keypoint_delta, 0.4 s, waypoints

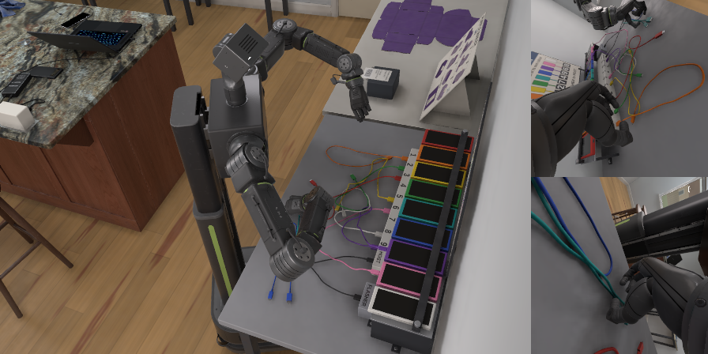R -45 1367 1150, 10 90 43, -97 0 23, 16, tips 14 19 91, 14 59 92, 6 37 62, -8 34 55, -18 33 50. L 217 1229 1472, 34 94 -5, 14 0 99, 15, tips 14 -20 91, 14 -59 92, 6 -37 62, -8 -34 56, -17 -33 50. Base. Camera 1370, -8 71 70, 99 11 0

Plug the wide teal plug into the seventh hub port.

R507476523499491522489491518t500500500i500500500m500500500r500500500l501500500 L500500500499500495500500504t500500500i500500500m500500500r500500499l500500499 B500500500
